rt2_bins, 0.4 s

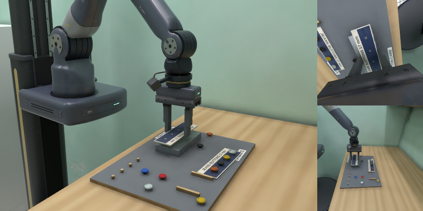R 505 -12 52, 2 0 -100, -99 -10 -2, 47. Camera 934 -668 355, -58 76 -29, 80 61 2

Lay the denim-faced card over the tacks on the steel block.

0 128 128 123 126 127 128 151
